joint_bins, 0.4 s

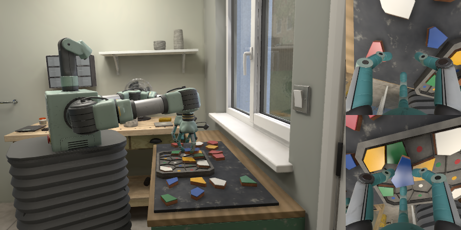R joints 96 12 -102 77 -112 97 11, 558 -29 79, 0 0 -100, -92 -39 0, 43, tips 0 -30 146, 25 15 146, -26 15 146. L joints 92 21 -97 61 -118 103 -55, 632 168 74, 0 0 -100, 46 -89 0, 57, tips 0 36 147, 31 -18 147, -32 -18 147. Torso joints 331. Base. Camera -81 -1079 456, 46 87 -16, 88 -47 -4

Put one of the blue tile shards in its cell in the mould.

133 124 118 126 140 119 12 51 128 128 128 128 128 128 128 128 128 129 143 124 129 132 124 97 103 128 128 128 128 128 128 128 128 128 128 128 128 128
